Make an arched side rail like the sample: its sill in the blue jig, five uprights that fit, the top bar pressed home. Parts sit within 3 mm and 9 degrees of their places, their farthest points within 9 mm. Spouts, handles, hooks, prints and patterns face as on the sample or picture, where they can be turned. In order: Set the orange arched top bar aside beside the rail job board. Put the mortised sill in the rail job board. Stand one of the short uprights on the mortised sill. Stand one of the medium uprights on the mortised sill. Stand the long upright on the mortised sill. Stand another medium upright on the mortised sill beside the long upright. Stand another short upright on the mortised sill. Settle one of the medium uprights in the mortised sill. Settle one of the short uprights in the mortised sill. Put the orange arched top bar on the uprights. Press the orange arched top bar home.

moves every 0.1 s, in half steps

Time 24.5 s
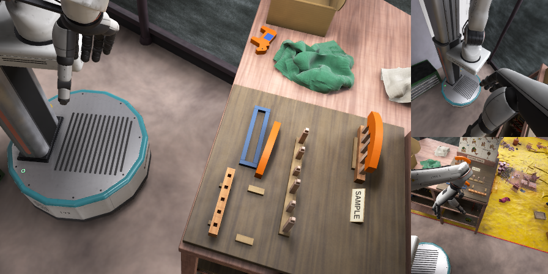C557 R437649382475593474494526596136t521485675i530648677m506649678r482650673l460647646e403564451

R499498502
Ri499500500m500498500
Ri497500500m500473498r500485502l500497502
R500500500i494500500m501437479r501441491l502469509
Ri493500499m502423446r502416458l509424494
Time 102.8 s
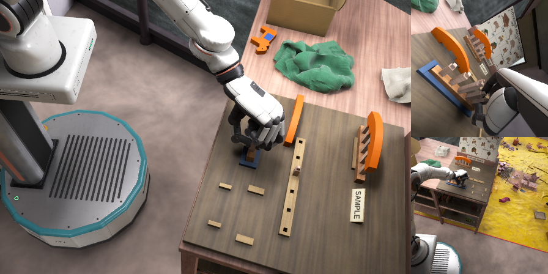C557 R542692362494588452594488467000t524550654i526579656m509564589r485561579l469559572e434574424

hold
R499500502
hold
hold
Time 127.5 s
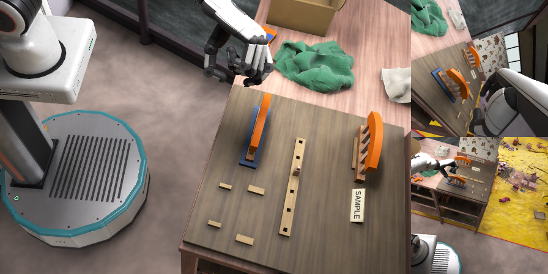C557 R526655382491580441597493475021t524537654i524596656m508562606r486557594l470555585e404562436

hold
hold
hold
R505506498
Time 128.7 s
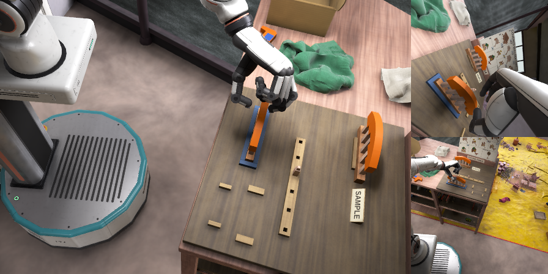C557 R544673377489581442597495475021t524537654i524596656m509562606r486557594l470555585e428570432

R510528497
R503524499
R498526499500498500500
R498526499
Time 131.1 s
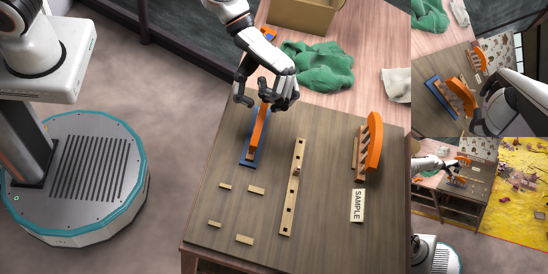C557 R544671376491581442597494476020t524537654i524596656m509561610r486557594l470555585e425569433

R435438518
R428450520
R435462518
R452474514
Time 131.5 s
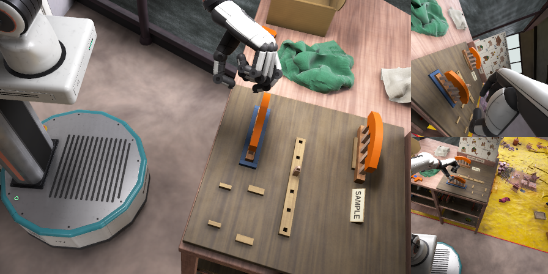C557 R530657381491580441597493477021t524537654i524596656m508562606r486557594l470555585e409563436

R469484508
hold
R496500500
hold
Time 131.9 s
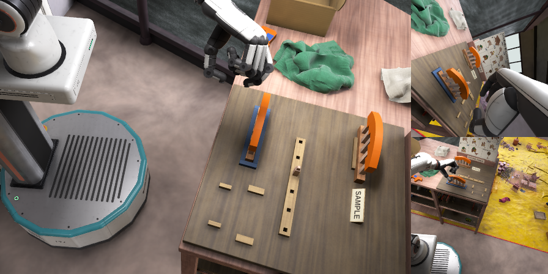C557 R526655382491580441597494476021t524537654i524596656m508562606r486557594l470555585e405562436

hold
hold
hold
hold
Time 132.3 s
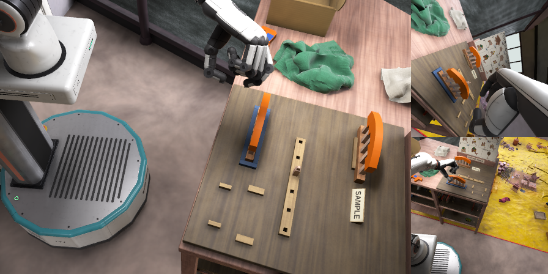C557 R526655382490580441597494476021t524537654i524596656m508562606r486557594l470555585e405562436

hold
R498498499
hold
hold
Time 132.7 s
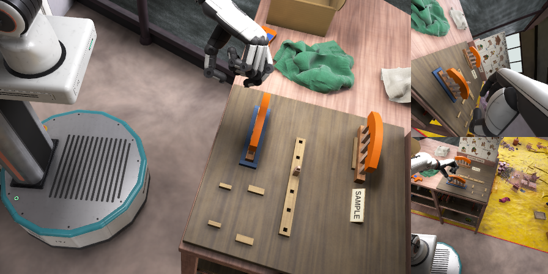C557 R526655382490580441597494476021t524537654i524596656m508562606r486557594l470555585e405562436

done
